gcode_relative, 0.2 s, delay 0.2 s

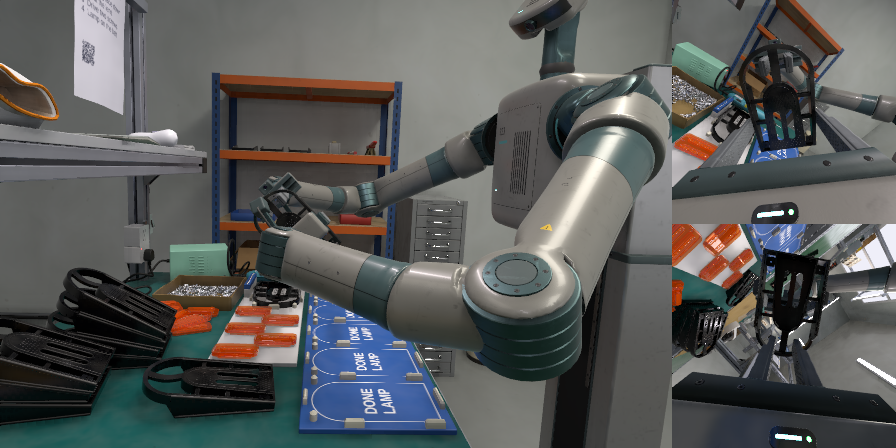R 632 -13 243, -8 99 -7, -71 -1 71, 31. L 568 17 178, -7 -99 -8, -70 -1 71, 111. Base. Camera 531 885 328, -4 -99 -13, -100 3 4

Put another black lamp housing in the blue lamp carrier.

T1 G91 G1 X0.3 Y1.6 Z-0.1
T2 G91 G1 X0.0 Y0.3 Z0.0 A0.0 B0.0 C0.0 S100.0
